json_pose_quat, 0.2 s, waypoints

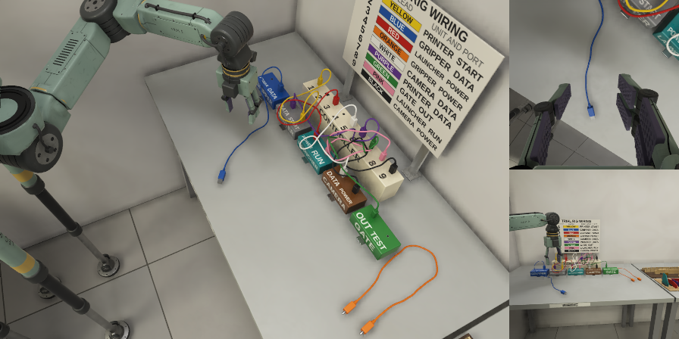R 720 19 165, 7 6 -100, 70 -71 1, 60. Base. Camera 523 -655 896, 19 54 -82, 94 -33 0
{"arm": {"position": [0.720, 0.019, 0.165], "rotation": [0.015, -0.924, -0.379, -0.045], "gripper": 0.060}, "base": [0.000, 0.000, 0.000]}

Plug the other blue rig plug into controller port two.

{"arm": {"position": [0.681, -0.014, 0.142], "rotation": [-0.016, -0.900, -0.435, 0.027]}}
